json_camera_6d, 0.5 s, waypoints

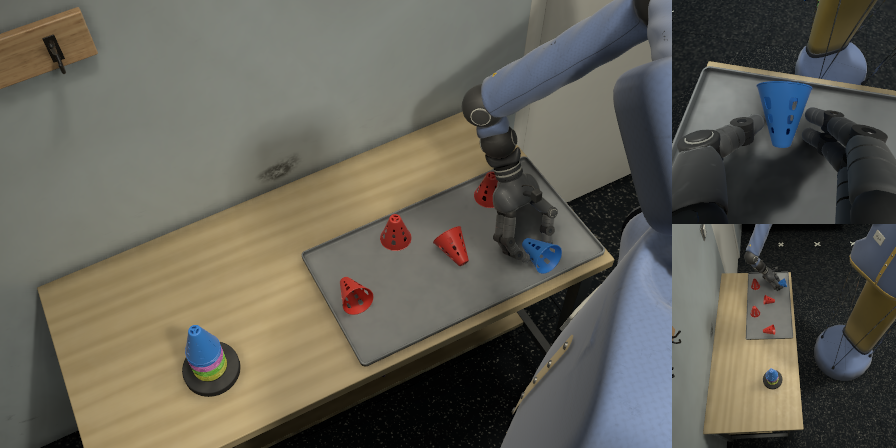R 446 47 1836, 37 86 36, -85 47 -25, 52, tips 0 -38 176, 15 37 178, -15 36 178. Base. Camera 1570, -8 -59 -80
{"arm": {"position": [0.446, 0.047, 1.836], "rotation": [0.384, 0.210, -0.899, -0.847, 0.468, -0.252], "gripper": 0.052, "thumb": [0.000, -0.038, 0.176], "index": [0.015, 0.037, 0.178], "middle": [-0.015, 0.036, 0.178]}, "base": [0.000, 0.000, 0.000]}

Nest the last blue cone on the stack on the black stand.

{"arm": {"position": [0.446, 0.047, 1.836], "rotation": [0.385, 0.213, -0.898, -0.847, 0.467, -0.253], "gripper": 0.042, "thumb": [0.000, -0.033, 0.176], "index": [0.015, 0.032, 0.178], "middle": [-0.015, 0.031, 0.178]}, "base": [0.000, 0.000, 0.000]}
